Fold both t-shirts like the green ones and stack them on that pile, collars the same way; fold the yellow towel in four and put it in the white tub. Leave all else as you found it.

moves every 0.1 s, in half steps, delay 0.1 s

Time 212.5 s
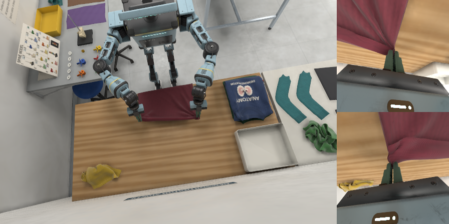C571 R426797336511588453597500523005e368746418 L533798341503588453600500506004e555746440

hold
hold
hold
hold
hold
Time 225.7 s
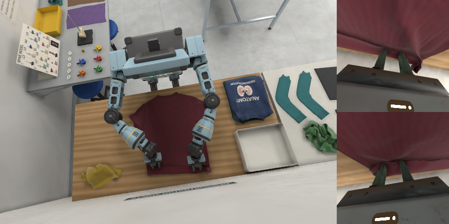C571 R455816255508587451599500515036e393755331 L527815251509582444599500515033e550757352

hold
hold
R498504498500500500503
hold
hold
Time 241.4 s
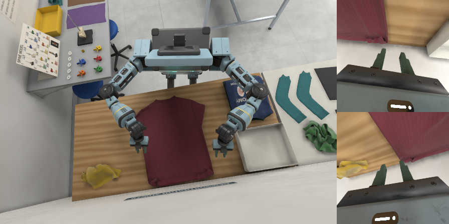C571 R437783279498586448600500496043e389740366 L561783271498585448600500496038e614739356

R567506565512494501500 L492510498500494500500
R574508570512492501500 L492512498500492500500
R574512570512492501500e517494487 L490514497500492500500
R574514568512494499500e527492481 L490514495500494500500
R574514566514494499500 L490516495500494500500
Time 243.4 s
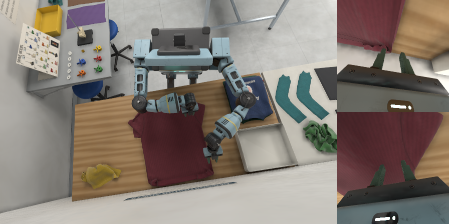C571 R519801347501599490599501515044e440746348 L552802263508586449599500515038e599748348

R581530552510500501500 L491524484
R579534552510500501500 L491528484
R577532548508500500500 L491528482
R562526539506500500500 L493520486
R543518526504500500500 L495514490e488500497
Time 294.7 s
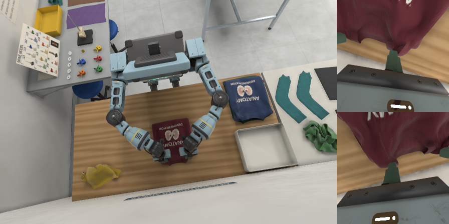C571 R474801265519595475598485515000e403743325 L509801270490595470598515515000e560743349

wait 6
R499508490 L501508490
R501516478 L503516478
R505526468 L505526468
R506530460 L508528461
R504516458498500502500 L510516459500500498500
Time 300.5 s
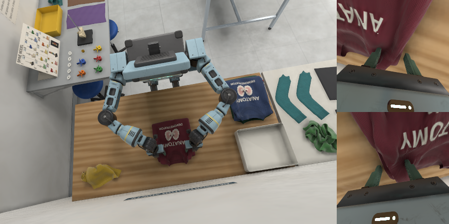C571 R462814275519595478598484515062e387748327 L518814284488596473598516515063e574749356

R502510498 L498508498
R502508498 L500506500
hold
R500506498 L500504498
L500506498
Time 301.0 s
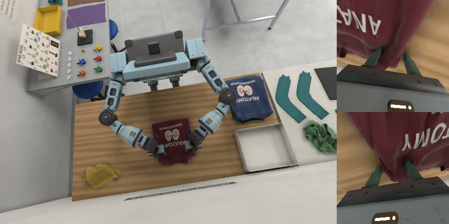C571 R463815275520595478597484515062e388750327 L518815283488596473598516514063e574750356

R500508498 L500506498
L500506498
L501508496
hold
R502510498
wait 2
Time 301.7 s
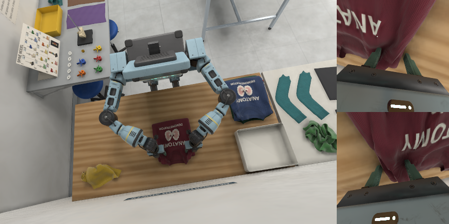C571 R463815275519595477598484515062e388750327 L518816283488596473598516515063e573751356

hold
R502510498502500500460 L499508496500500500460
R508510499502500500460 L493508495500500500460
R512508500500500500460 L488508496500500500460
R510508499500500502490 L490508499500500498490
R510512499500500502490 L490510499500500498490
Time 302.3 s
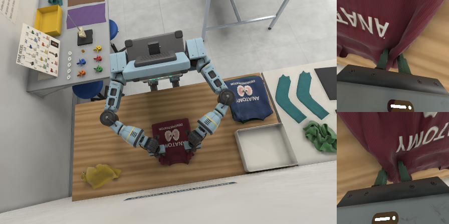C571 R465815275520595478597483515023e389750327 L516816283487595473597517515020e572751355

R512512500500500502490 L488512496500500498490
R512510502500500502490 L488510498502500498490
R510512501502500502490 L490512499502500498493
R512512502502500502491 L488512496500500500494
R506510501502500502493 L492510499500500500495
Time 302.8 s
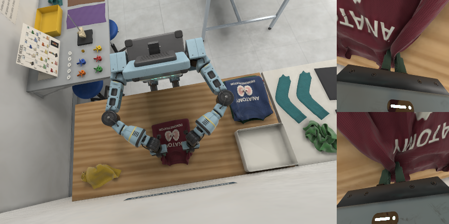C571 R468815275519596478598484515012e392750326 L513815282488595473598516515011e570751354

R502510500500500500494 L496510499502502500495
R502510500500500500495 L498510500502502500495
R502510500502500500495
hold
hold
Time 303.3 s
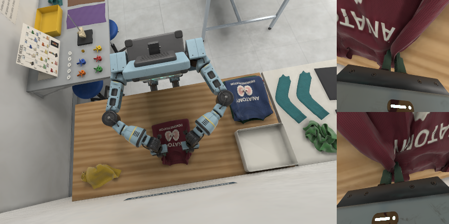C571 R468815275520596478598483515009e393750326 L512815282488595473598517514010e570751354

R500512500500500502500
hold
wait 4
R500508500 L498506500
R500494502500500500500 L500492502500500498500
R498476502498500500500 L499476504498498498500
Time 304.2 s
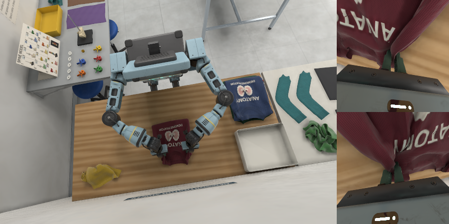C571 R468815276519596477598484515009e393750326 L512815282488595473598517514010e570751354

R495454503492500499500 L501452506494498499500
R495436507488502498500 L503434508490498499500
R494428513486504498500 L502428512486498496500
R492432515484504498500e471460506 L502432514484498498500e524462514
R494448513486502498500e475466506 L502446514486498498500
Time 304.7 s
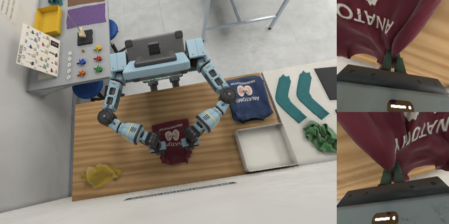C571 R467802277520593470598484514008e387744327 L513802284491593466598515515010e574745355

R497464510490500499500 L500464512490498499500
R497484504 L501484506
R498496500
R500500500
hold
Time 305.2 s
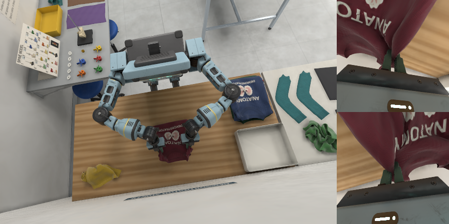C571 R466794279520590462598484515008e384739328 L513793287492591459598515515010e577740358

hold
hold
hold
R500502502
hold
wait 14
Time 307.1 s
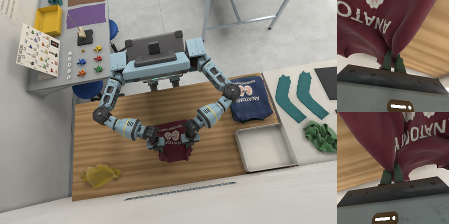C571 R466794280520590462598484515008e384739328 L513793287492591459598515515010e577740358

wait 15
R497476506494502499500 L499478508494500499500
R496450514488502498500 L500452516486500498500
R494426525482502497500 L498426526480498497500
R491414533478504497500e474454512 L497414534478496497500
R491406537477504495500e474452514 L496408540476496497500
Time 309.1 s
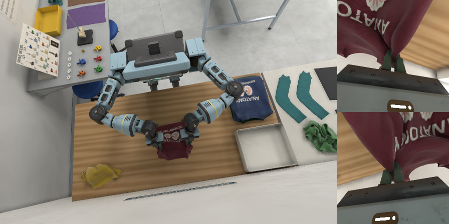C571 R465782284521586453598484515008e380735329 L513782291494586449598516515010e580736360

R490408541479504495500e476454515 L496408544478498499500e521454523
R491410547479504495500e482458516 L495410546478496499500e517454523
R491408549479504495500e484456516 L495410550478496499500e511456522
R491414551479504495500e488456516 L492414553478496499500e507460519
R491412551479504493500e490454517 L492412553478496499500e505458521
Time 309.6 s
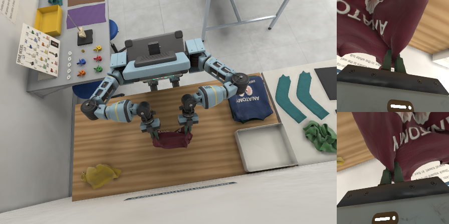C571 R463757296523573435597483515008e374723333 L511757303497573431597518514010e585724366

R492412553481504493500e493454517 L492412553480496499500e501456518
R493412549483504493500e497452518 L493412549482496499500e497454518
R495408534486504496500e501452518 L495408534486498500500e493452517
R497408518492502499500e505454519 L497408518492498501500e492454517
R499424508 L499424508
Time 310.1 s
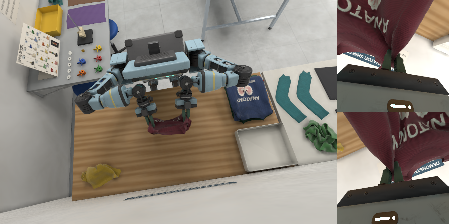C571 R461732308524560424597480514008e372710338 L509732315499560420597520514010e585712371

R500446502498500500500 L500444502498500500500
R500472500 L500470498
hold
hold
hold
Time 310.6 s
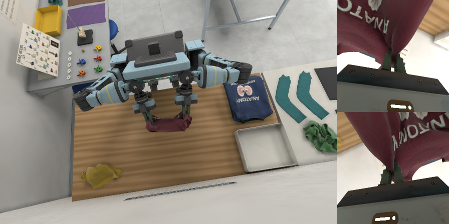C571 R461722308524559423597480515008e373705341 L509722316500559419597520514010e584707373

hold
hold
hold
hold
hold
hold
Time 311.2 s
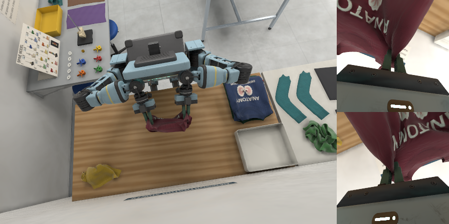C571 R461722308524559423597480515008e373705341 L509722316500559419597520514010e584707373

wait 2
B499501500
B498503500
B498505500
B497507500
R500500498500502500500 B496510500
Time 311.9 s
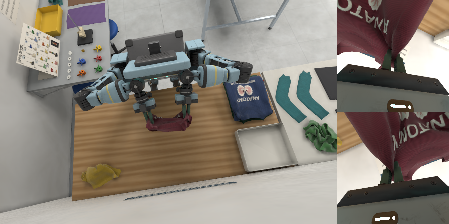C571 R462722309524559423597480515008e374705342 L510722316500559419597520514010e585707373

B494512500
R502498502 B493514500
B493516500
B492519500
B491521500
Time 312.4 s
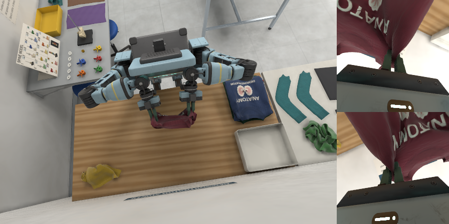C571 R468722313523559423597480514008e381705346 L517722321500559419597520514010e591707377

B490522500
B489524500
B488526500
B487528499
B487529499
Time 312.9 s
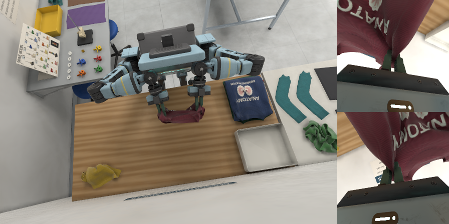C571 R480722321523559423597480514008e393705353 L528722328500559419597520514010e603707385

B486531500
B486532500
B485533500
B484535500
B483536500
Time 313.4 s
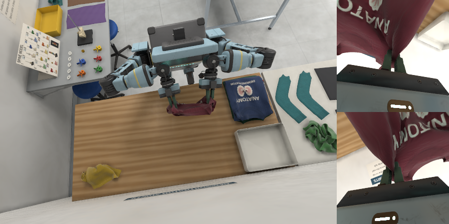C571 R496722331523559423597480514008e408705363 L544722338500559419597520514010e618707395

B483537500
B483538500
B483539500
B483539500
B482539500
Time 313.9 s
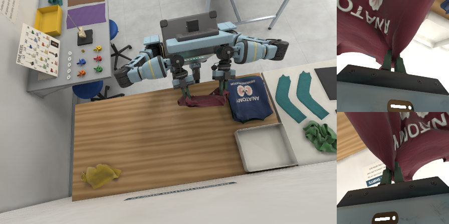C571 R515722343523559423597480514008e427705375 L563722350500559419597520514010e637707407

B482540499
B482540499
B482540500
B482540500
B482540500
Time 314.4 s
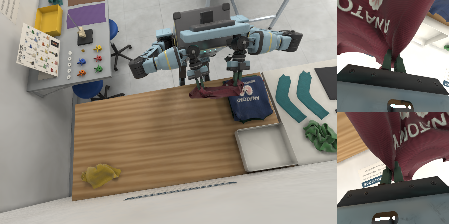C571 R535722356523559423597480514008e447705388 L583722363500559419597520514010e657707419

B482540500
B482539500
B483539500
B483538500
L500500500 B483537499
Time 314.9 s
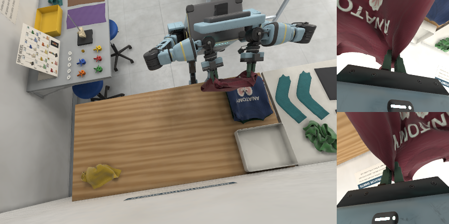C571 R555722368523559423597480514008e467705401 L603722375500559419597520514010e678707432

B484536499
B484535500
B485534500
B486532500
B486531500
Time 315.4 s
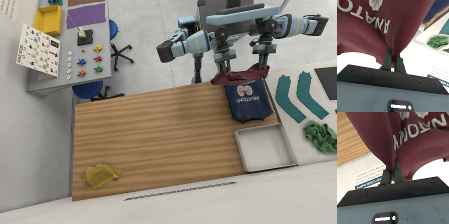C571 R573722380523559423597480514008e486705412 L621722387499559419597520514010e696707443

B486529500
B487528500
B488526500
B489524500
B490522500
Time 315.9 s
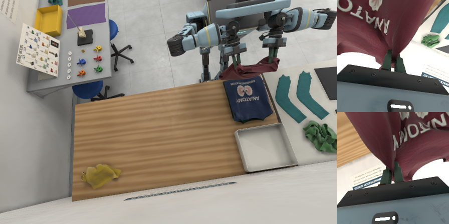C571 R588722389523559423597480514008e500705422 L636722396499559419597520514010e710707453

B491521500
B492519500
B493516500
B494514500
B494512500
